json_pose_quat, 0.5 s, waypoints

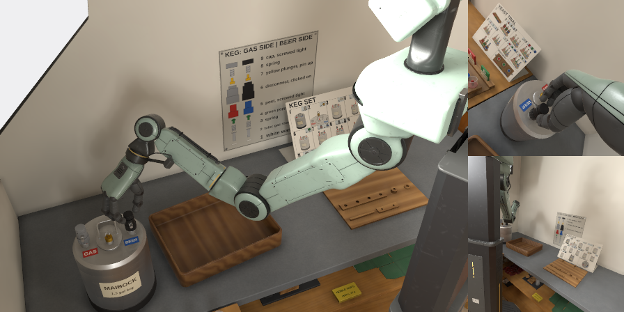R 667 265 1080, 1 0 -100, 18 98 0, 30, tips 19 31 149, 31 80 150, 8 81 150, -13 49 79. Base. Camera -234 819 2115, 51 -58 -64, -76 -64 -3
{"arm": {"position": [0.667, 0.265, 1.080], "rotation": [0.003, 0.092, 0.996, -0.002], "gripper": 0.030, "thumb": [0.019, 0.031, 0.149], "index": [0.031, 0.080, 0.150], "middle": [0.008, 0.081, 0.150], "ring": [-0.013, 0.049, 0.079]}, "base": [0.000, 0.000, 0.000]}

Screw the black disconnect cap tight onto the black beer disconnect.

{"arm": {"position": [0.666, 0.265, 1.081], "rotation": [-0.003, -0.125, 0.992, -0.001], "gripper": 0.020, "thumb": [0.020, 0.036, 0.149], "index": [0.031, 0.076, 0.150], "middle": [0.008, 0.074, 0.150], "ring": [-0.013, 0.049, 0.080]}}
